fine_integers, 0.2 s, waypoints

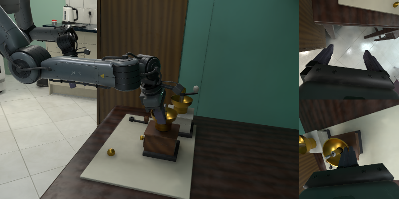R 651 -261 907, 34 22 -91, -28 -91 -32, 5. L 314 149 885, 34 -33 -88, -45 -88 15, 94. Camera 508 -1046 1281, 11 93 -36, 99 -9 8
65126,-26084,90713,-27856,4781,-4413,451,31420,14905,88483,27570,-6187,6007,9400

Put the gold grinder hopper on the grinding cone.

65228,-25878,90470,-28440,4776,-4306,0,31458,14916,88496,27574,-6176,6013,9400
